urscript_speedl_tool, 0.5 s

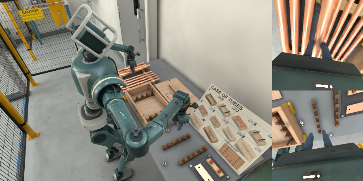R 162 757 554, -1 100 -1, 43 0 -90, 31. L -104 860 1268, 0 100 2, 43 2 -90, 27. Base. Camera 941, -5 66 75, 100 8 0

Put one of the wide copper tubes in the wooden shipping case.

speedl(in_tool([0.000, 0.000, 0.000, 0.00, 0.00, 0.00]), a=5) # right
rq_move(184) # right
speedl(in_tool([0.002, 0.144, -0.137, -0.04, 0.01, -0.55]), a=5) # left
rq_move(215) # left
set_base([0.000, 0.000, 0.000])
